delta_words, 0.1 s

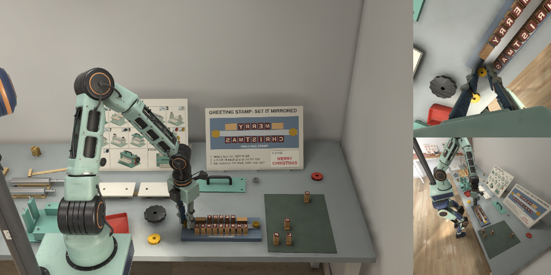R -120 1161 1147, 0 100 0, 75 0 -67, 25. Base. Camera 2015, -2 58 82, 100 4 0

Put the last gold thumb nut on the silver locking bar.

R down 1 away 2 cw 28 close 7
